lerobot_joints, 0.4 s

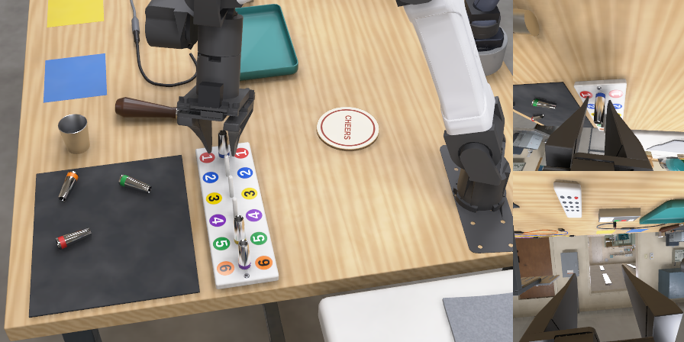R joints -41 -70 156 34 42 -31, 263 -327 140, 93 18 -32, -24 96 -14, 75. L joints 19 23 97 63 115 96, 410 213 28, 10 41 -91, -97 24 0, 32. Camera 374 1004 794, -1 -69 -72, -100 4 -3
{"right_j1.pos": -40.5, "right_j2.pos": -70.5, "right_j3.pos": 155.6, "right_j4.pos": 33.6, "right_j5.pos": 42.0, "right_j6.pos": -30.6, "right_grip.pos": 100, "left_j1.pos": 19.1, "left_j2.pos": 23.0, "left_j3.pos": 96.9, "left_j4.pos": 62.6, "left_j5.pos": 115.0, "left_j6.pos": 96.1, "left_grip.pos": 43}

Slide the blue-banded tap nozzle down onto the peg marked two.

{"right_j1.pos": -40.5, "right_j2.pos": -70.5, "right_j3.pos": 155.6, "right_j4.pos": 33.6, "right_j5.pos": 42.0, "right_j6.pos": -30.6, "right_grip.pos": 100, "left_j1.pos": 19.1, "left_j2.pos": 23.0, "left_j3.pos": 96.8, "left_j4.pos": 62.8, "left_j5.pos": 114.9, "left_j6.pos": 96.1, "left_grip.pos": 6}
